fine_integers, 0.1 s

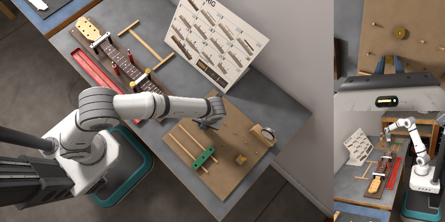R 508 -312 15, 0 0 -100, 39 -92 0, 25. Camera 251 -362 891, 20 23 -95, 72 -70 -2
50796,-31162,1506,-30775,-6298,55,2469

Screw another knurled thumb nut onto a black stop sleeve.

50808,-31164,2282,-30779,-6298,48,15
